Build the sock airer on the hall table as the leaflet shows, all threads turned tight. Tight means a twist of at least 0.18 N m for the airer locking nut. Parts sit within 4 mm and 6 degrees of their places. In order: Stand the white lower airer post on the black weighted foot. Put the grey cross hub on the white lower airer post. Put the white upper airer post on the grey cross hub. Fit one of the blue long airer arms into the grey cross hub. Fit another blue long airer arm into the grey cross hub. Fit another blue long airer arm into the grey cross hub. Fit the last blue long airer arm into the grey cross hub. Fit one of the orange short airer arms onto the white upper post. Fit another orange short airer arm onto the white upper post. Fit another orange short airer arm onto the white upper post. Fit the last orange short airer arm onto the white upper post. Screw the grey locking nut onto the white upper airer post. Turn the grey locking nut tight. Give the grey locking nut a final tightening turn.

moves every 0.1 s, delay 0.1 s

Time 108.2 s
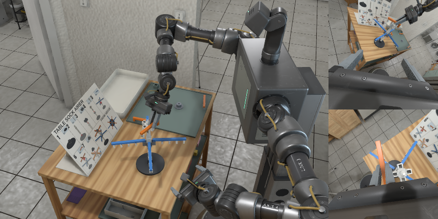C540 R485764525469587463424500564012e501687610 L518750442466552578576467555110e597690362

R491501503
R482501504
R476502504e501500504
R472502505
R473503505500500501500
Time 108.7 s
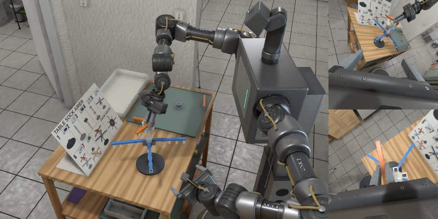C540 R478764527469588463423501564012e501687612 L518749442466552578576467555110e597690362

R480504504
R488505503
R495506501
R499506500
R500506500
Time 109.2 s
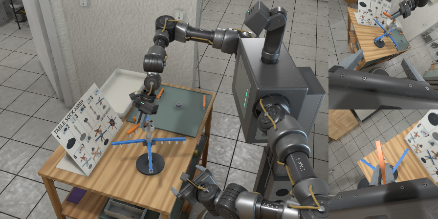C540 R469767528469587463423500564012e501689612 L518749442466552578576467555110e597690362

R500507500
R500508501
R500508500
R500508500
R500509500
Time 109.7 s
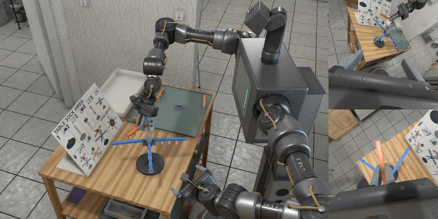C540 R469770528469587463423500564012e501692612 L518749442466552578576467555110e597690362

R500508500
R500506500
hold
hold
R501501500500500500526
hold
